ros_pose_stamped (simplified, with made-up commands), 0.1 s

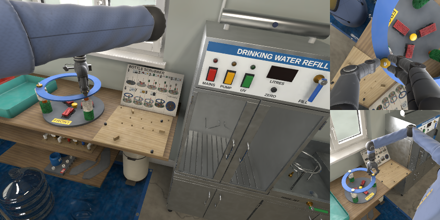R 754 -208 217, -1 0 -100, 92 40 -1, 17, tips 0 -23 177, 15 16 177, -15 17 178. Base. Camera -155 -596 760, 82 -8 -57, -1 -99 11
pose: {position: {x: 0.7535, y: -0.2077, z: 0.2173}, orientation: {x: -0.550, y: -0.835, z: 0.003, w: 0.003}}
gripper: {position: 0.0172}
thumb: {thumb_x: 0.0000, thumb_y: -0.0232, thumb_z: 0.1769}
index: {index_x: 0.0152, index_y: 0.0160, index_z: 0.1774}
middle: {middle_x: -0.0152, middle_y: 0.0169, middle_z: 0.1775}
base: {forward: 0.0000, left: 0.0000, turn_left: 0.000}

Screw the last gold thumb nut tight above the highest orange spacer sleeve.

pose: {position: {x: 0.7531, y: -0.2062, z: 0.2176}, orientation: {x: -0.696, y: -0.718, z: 0.003, w: 0.002}}
gripper: {position: 0.0020}
thumb: {thumb_x: 0.0000, thumb_y: -0.0149, thumb_z: 0.1740}
index: {index_x: 0.0152, index_y: 0.0115, index_z: 0.1751}
middle: {middle_x: -0.0152, middle_y: 0.0115, middle_z: 0.1757}
base: {forward: 0.0000, left: -0.0001, turn_left: 0.000}
